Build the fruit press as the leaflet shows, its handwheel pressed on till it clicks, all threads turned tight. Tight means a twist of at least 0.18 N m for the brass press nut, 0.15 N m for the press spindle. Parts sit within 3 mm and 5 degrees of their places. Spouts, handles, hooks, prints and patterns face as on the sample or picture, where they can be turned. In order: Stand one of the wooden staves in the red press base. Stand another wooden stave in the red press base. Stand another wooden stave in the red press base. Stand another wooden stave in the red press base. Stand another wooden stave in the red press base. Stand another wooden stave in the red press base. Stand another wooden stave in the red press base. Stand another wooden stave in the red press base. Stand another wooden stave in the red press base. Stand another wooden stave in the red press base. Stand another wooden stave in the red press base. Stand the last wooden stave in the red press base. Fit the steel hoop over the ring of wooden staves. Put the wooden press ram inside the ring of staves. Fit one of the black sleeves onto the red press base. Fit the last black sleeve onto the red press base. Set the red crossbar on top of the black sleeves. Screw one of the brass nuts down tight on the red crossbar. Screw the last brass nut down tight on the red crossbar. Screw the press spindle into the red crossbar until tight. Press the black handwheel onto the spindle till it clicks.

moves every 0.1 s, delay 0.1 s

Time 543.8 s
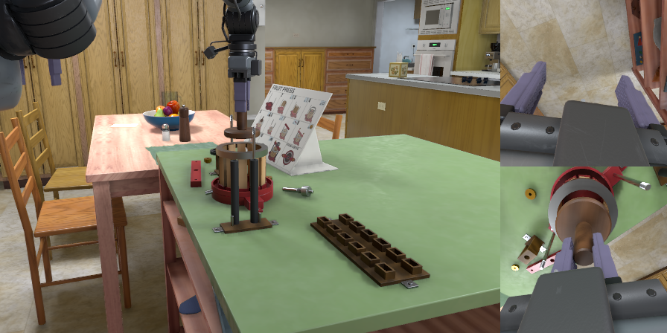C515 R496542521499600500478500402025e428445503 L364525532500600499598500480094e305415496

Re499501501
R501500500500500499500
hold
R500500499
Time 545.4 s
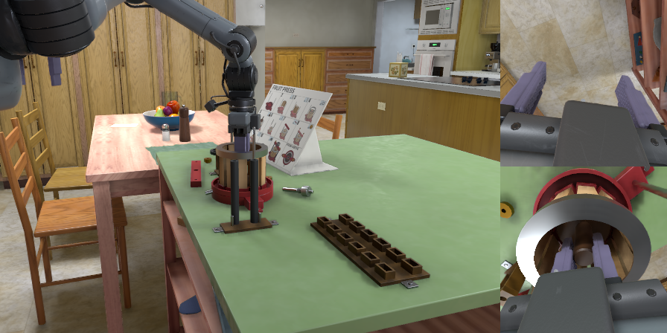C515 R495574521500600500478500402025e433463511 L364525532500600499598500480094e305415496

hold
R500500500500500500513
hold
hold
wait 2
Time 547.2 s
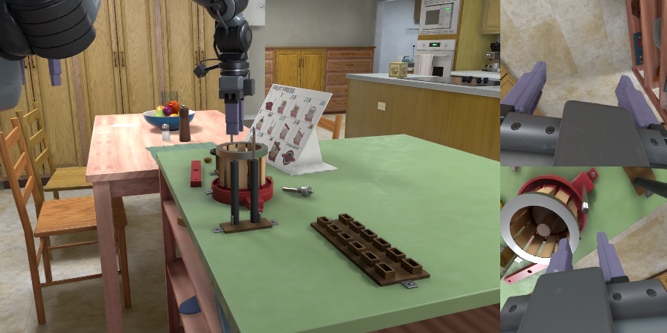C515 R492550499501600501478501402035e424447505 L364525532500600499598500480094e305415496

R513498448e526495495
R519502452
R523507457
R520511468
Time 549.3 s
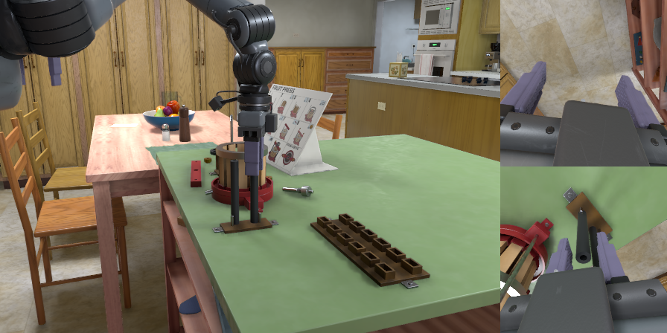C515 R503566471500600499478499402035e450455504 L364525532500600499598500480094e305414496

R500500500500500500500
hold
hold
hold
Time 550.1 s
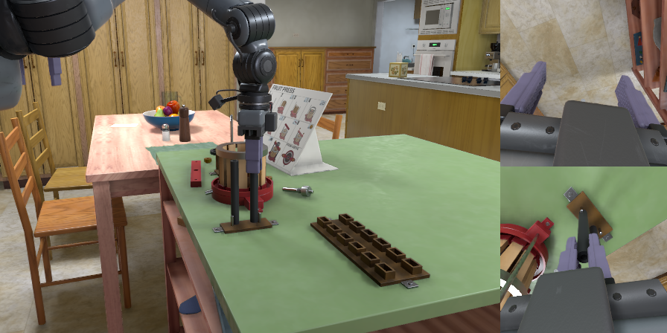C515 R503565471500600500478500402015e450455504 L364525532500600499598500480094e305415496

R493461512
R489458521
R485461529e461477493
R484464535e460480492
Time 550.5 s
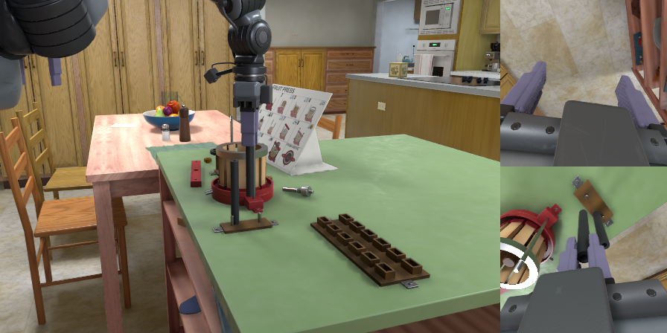C515 R500549476500600500478500402015e438446503 L365525532500600499598500480094e305414496

R484467538e464484492
R485470541e469488493
R487473544500500500500e476490492
R489475546e483491492
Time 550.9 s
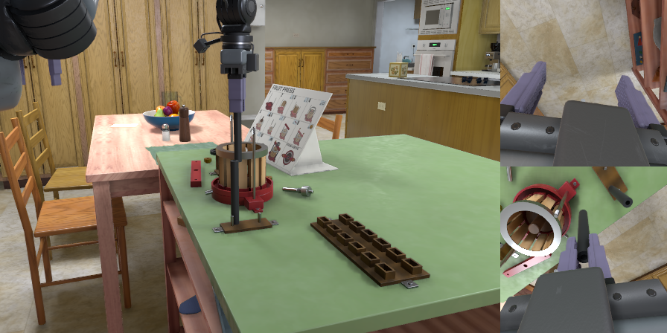C515 R493535493500600500478500402015e422439499 L365524532500600499598500480094e305415496

R491476546e490492493
R494476547e498493494
R497477548e505493495
R500478549e513494496
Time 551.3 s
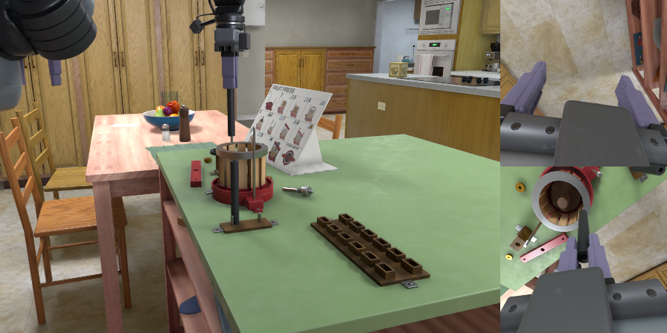C515 R489524513500600500478500402015e417435496 L364525532500600499598500480094e305415496

R502480549e519495497
R504483546e524498498
R506487542e527501499
R505495531e521503500
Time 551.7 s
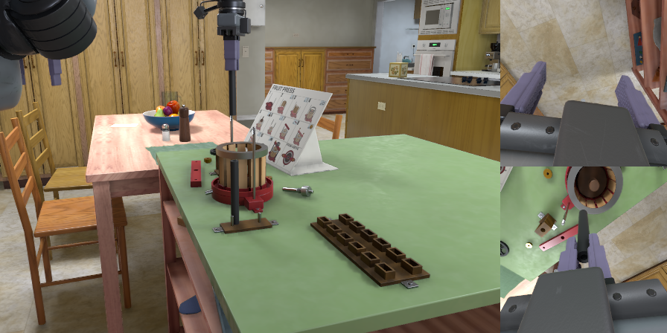C515 R489515534500600499478499402015e425433495 L364525532500600499598500480094e305415496

R504501518
R502503508
hold
hold
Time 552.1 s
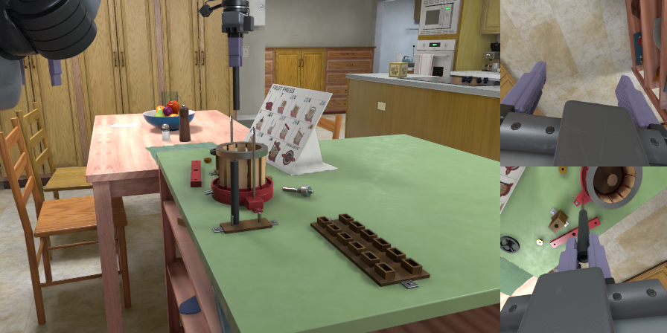C515 R491514544499600500478500402015e433435495 L364525532500600499598500480094e305415496

hold
R496501501
R492503502
R492505502
R494507501
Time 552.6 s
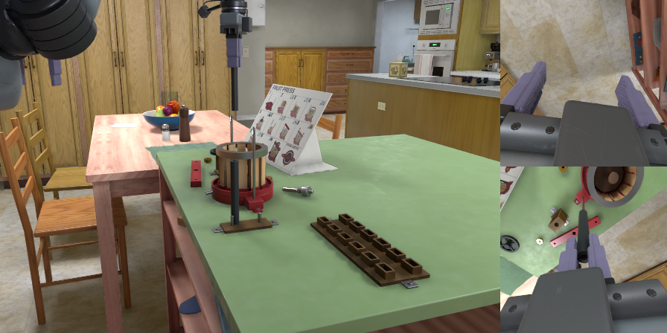C515 R489515544499600500478500402015e431435496 L365525532500600499598500480094e305415496

R497508500
R499509500
R500509501
R500512500500501499500
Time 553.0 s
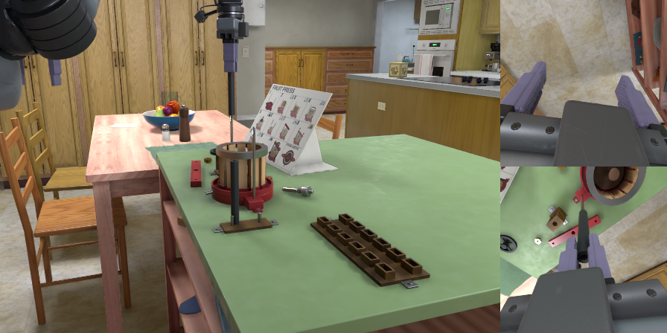C515 R488518544499600500478500402015e429436497 L365524532500600499598500480094e305415496

R499515500500508499500
R499517499500516499500
R499517498500519500500
R500503500500519500500
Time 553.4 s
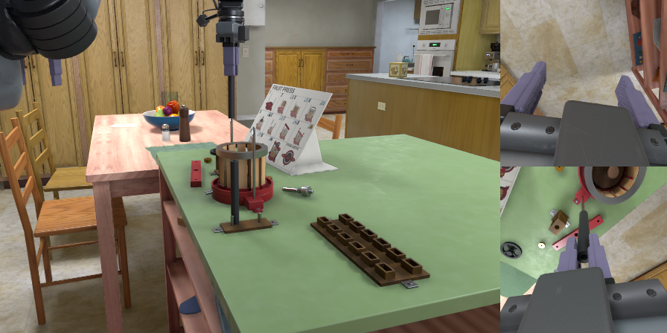C515 R488522545500600500467500406015e429437498 L365525532500600499598500480094e305415496

R500501500500519500500
R500501500500519500500
R500501500500519500500
R500502500500518500500e502495496
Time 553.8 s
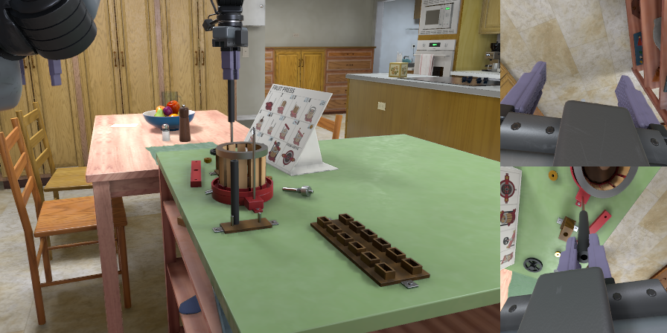C515 R488523545500600500441500419015e429436497 L364525532500600499598500480094e305415496

R500502500500511500500
hold
R500500500
hold
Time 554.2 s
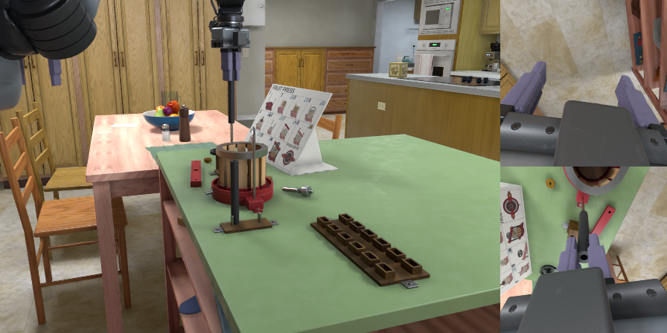C515 R488523544500600500428500430015e430435496 L365525532500600499598500480094e305415496

R500500500
R500506500
R500513500
R500525500
R500535500
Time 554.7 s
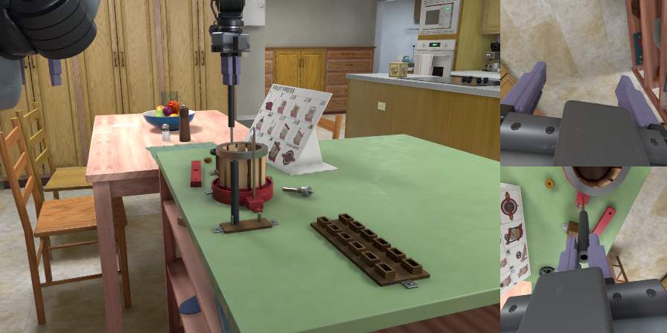C515 R488527545500600500428500430015e430436497 L365525532500600499598500480094e305415496

R499542499
R500544500e501520513
R500545500e504521512
R500542500
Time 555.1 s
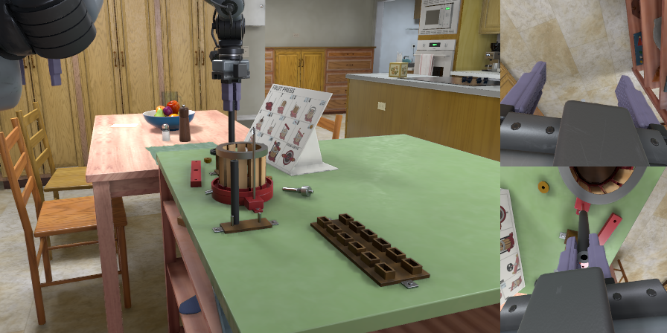C515 R488546545500600500428500430015e430445503 L364525532500600499598500480094e305415496

R500534500
R500526500
R500518500
R500511500
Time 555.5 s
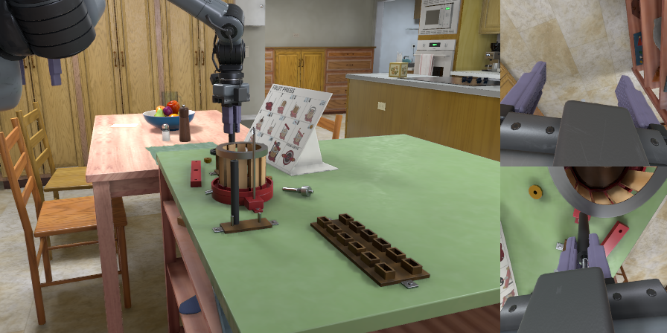C515 R488560544500600500428500430015e431453508 L365525532500600499598500480094e305415496

R500505500
hold
R500500500
hold
R500500500500500500514
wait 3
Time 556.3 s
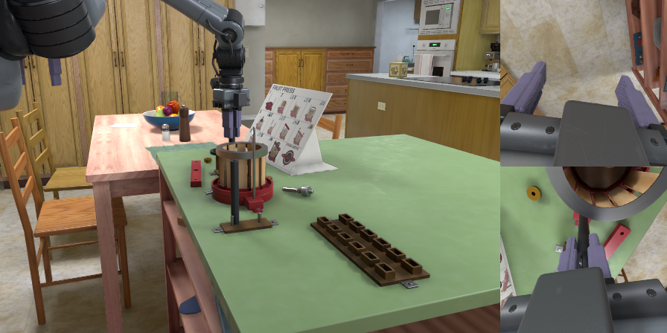C515 R488562544500600500428500430015e432455508 L365525532500600499598500480094e305415496

hold
hold
R500499500
R500494500
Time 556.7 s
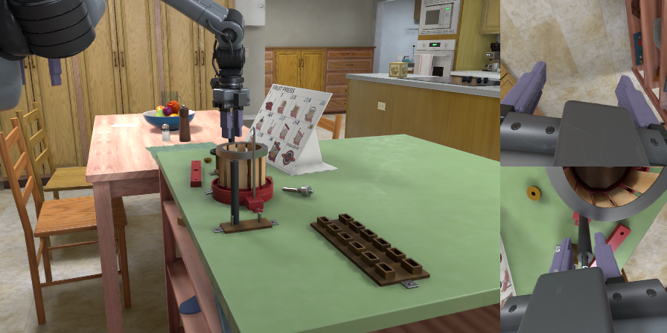C515 R488562544500600500428500430029e432455508 L365525532500600499598500480094e305415496

R500486500
R500473500
R500463499500501500506
R500460493e495474486
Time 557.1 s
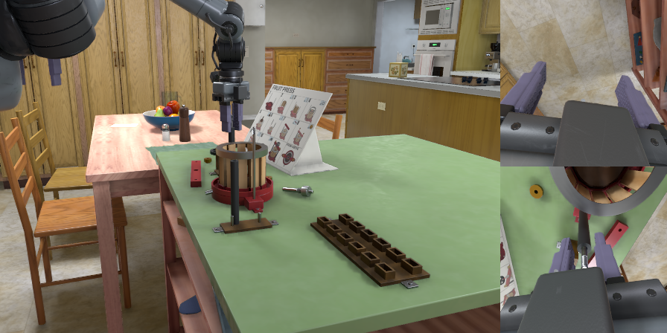C515 R488555544500600500428500430029e431452507 L364525532500600499598500480094e305415496

R501462485
R502470472
R502480460
R503490453
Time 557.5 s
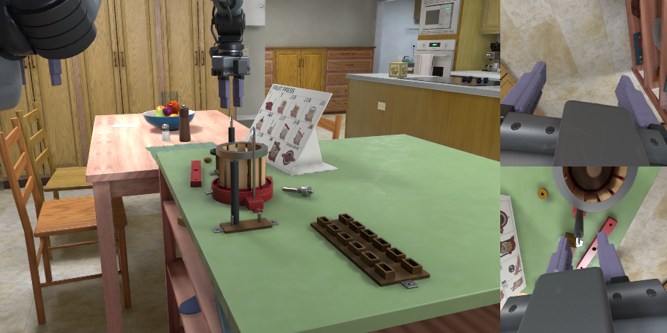C515 R488539538500600500428500431035e427441501 L365525532500600499598500480094e305415496

R503497451e490491493
R503502450e493493495
R503505450e496496497
R503508451e500499499
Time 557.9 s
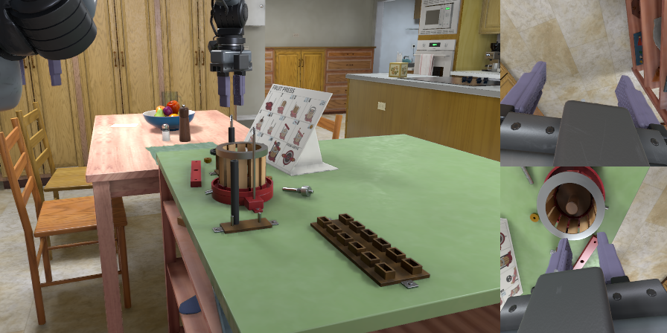C515 R489537516500600501428500431035e422437498 L365525532500600499598500480094e305415496

R503510451e503500500
R503511451e508501501
R503512451e512502502
R503514452e517503502
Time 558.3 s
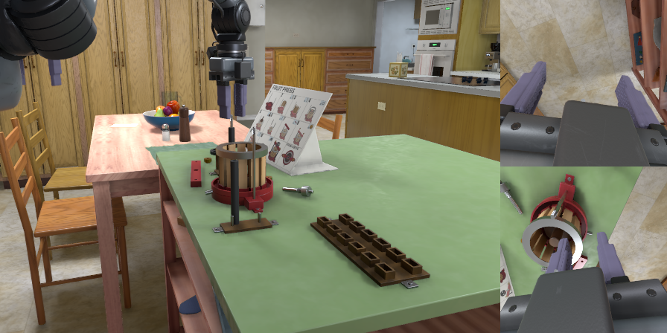C515 R491541495500600501428500431035e423437498 L364525532500600499598500480094e305415496

R502516454e522505501
R502520459
R502523466
R501520479
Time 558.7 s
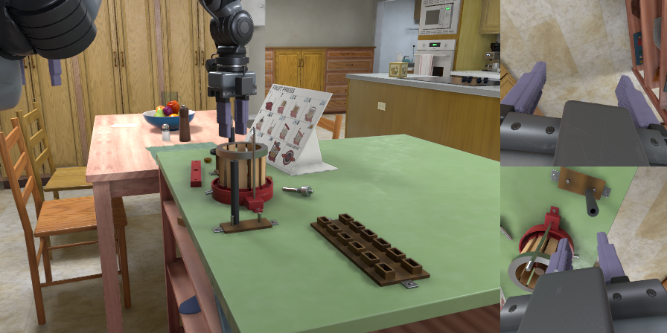C515 R492548475500600500428500431035e432439499 L365525532500600499598500480094e305415496

R501515491
R500508498
R500503500
hold
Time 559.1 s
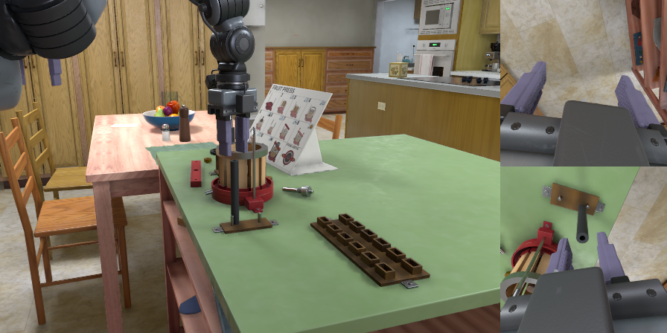C515 R492555469500600500428500431035e439443500 L364525532500600499598500480094e305415496

hold
R501504500
R501510500
R501517500
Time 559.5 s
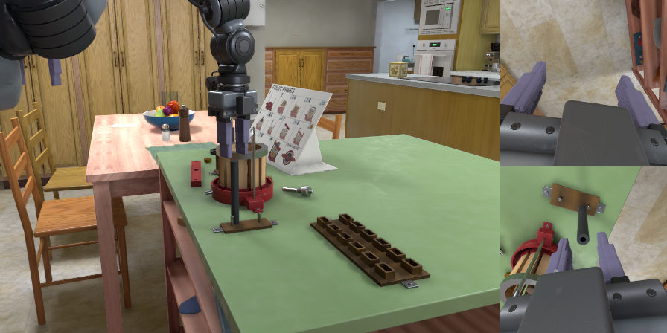C515 R492557469500600500428500431035e439443500 L365525532500600499598500480094e305415496

R501522500
R501519500
R500513500e509506500
R500506500e505501499
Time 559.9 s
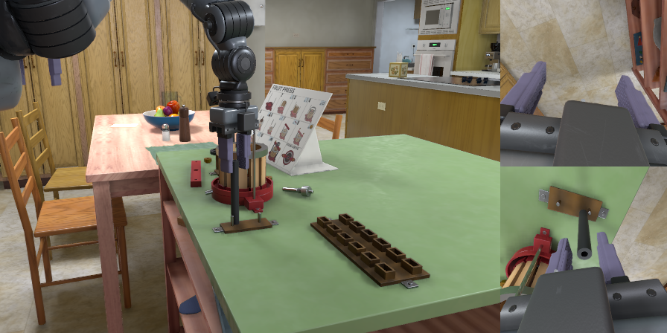C515 R492565469500600500428500431035e444449503 L364525532500600499598500480094e305415496

hold
hold
R500500500500499500464
hold
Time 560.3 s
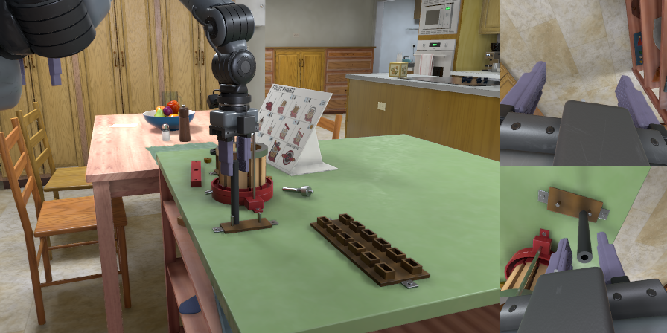C515 R493566469500600500428500431035e445449503 L364525532500600499598500480094e305415496

hold
hold
hold
hold
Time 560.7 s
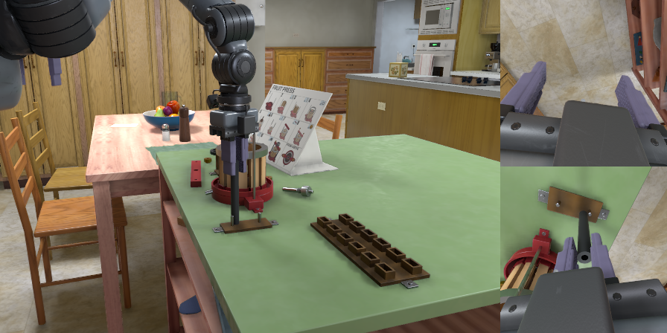C515 R493566469500600500428500430016e445449503 L365525532500600499598500480094e305415496

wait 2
R500499500
R500493501
R500485502
R502472504
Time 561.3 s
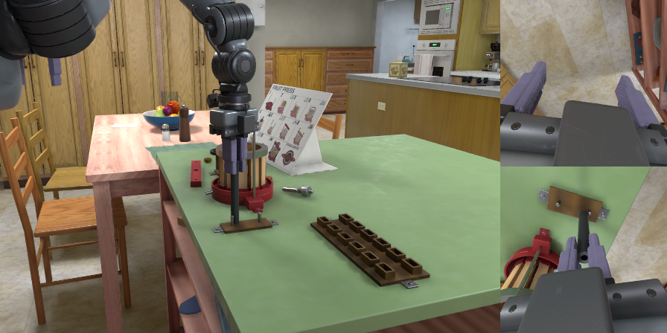C515 R493564469500600500428500430015e444448502 L364525532500600499598500480094e305415496

R504460507
R507453512
R508451516e477473483
R510451518
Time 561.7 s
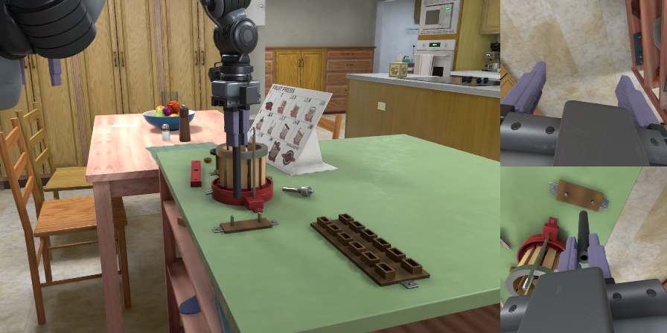C515 R494548472500600500428500430015e435439499 L364525532500600499598500480094e305415496

R511452520
R511454523
R512455524
R513458524e499483482
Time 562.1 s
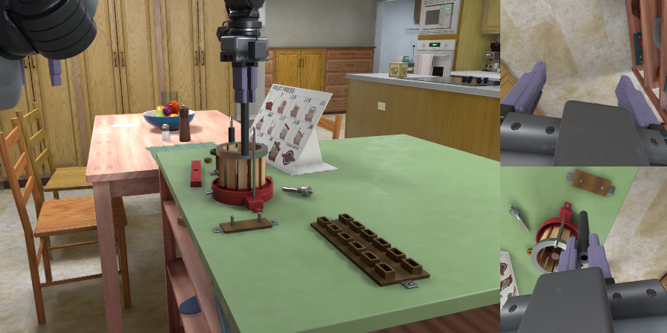C515 R499527481500600500428500430015e428430492 L364525532500600499598500480094e305415496

R513462524
R511475522
R509490519
R505503512
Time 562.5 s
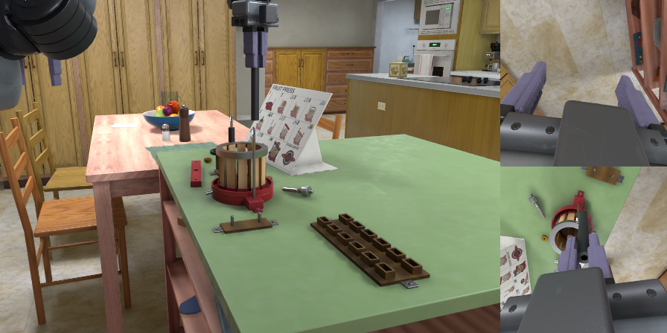C515 R504512491500600500428500430015e429424485 L365525532500600499598500480094e305415496

R503510505
R501509501
hold
hold
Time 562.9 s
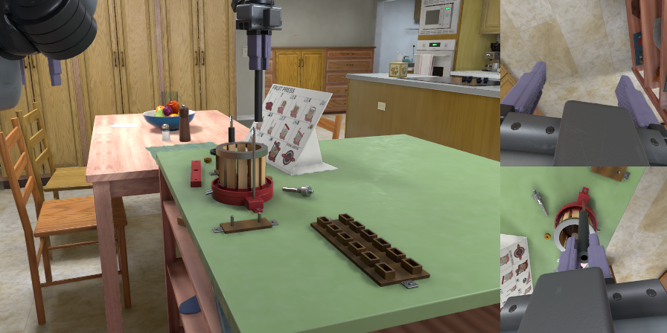C515 R506514495500600500428500430015e431426487 L364525532500600499598500480094e305415496

hold
R497501503
R494502506
R493505507
R495507505
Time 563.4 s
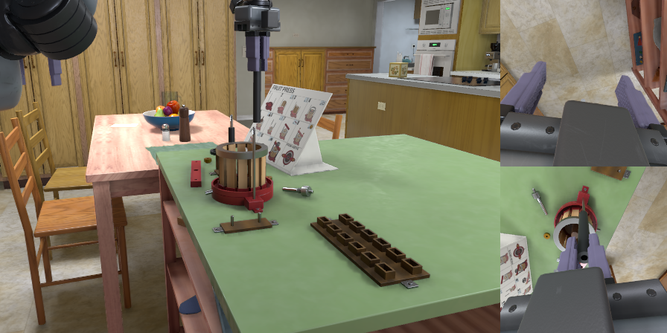C515 R504515496500600500428500430015e430426487 L365525532500600499598500480094e305415496

R498508502
R500508501
R500509501
R500509500500502500500
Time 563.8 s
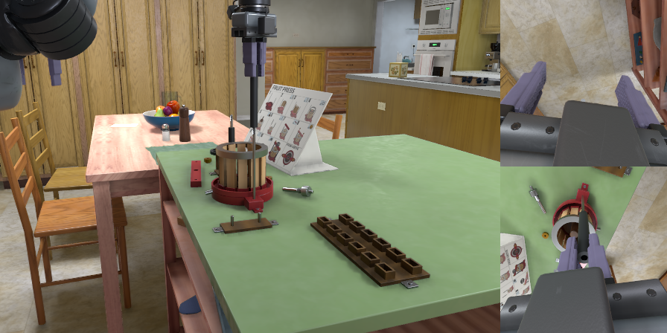C515 R503518497500600500428500430015e429428489 L365525532500600499598500480094e305415496

R500508500500508500500
R500506500500515500500e502497497
R500504500500519500500
R500501499500519500500
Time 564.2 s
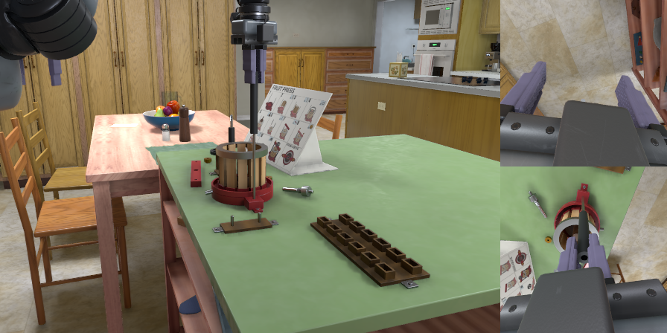C515 R503522497500600500421500439015e430428490 L364525532500600499598500480094e305415496

R500501500500519500500
R499501500500519500500
R500501500500519499500
R500502500500518500500
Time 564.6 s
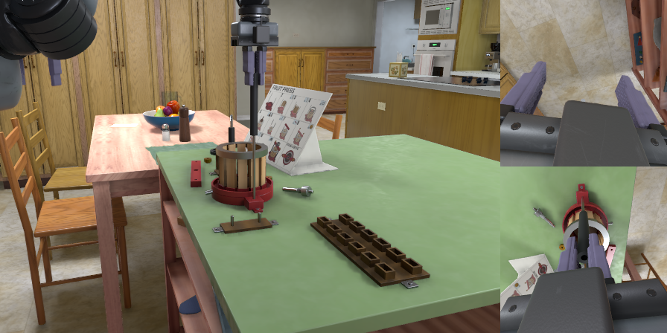C515 R503522497500600500406500465015e430427488 L365525532500600499598500480094e305415496

R500502500500511500500
hold
hold
R500506500
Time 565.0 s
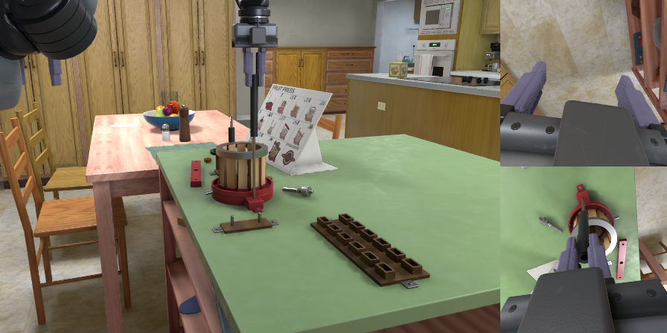C515 R503523497500600500402500482015e431426488 L365525532500600499598500480094e305415496

R500513500
R500525500e507508507
R500535500
R499542500
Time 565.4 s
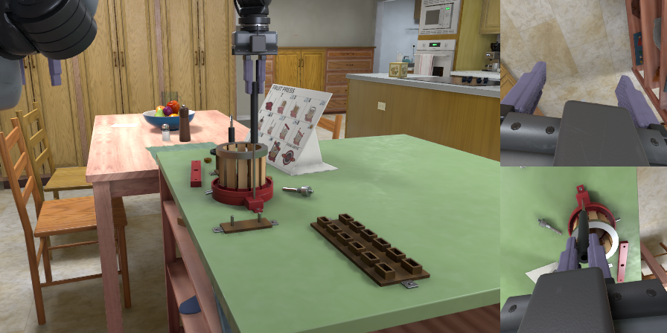C515 R503529497500600500402500481015e432429490 L364525532500600499598500480094e305415496

R500544500
R500544500
R500542500e515521513
R500534500
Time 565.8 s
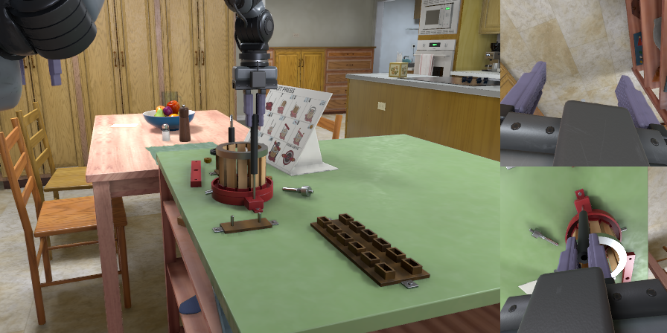C515 R503548497500600500402500481015e438438497 L365525532500600499598500480094e305415496

R500525500
R499517501
R500512500
R500506500
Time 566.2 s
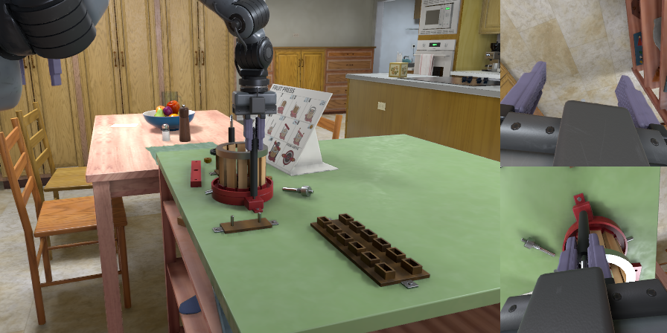C515 R503560497500600500402500481015e442445501 L365525532500600499598500480094e305415496

hold
hold
R500500500500500500514
hold
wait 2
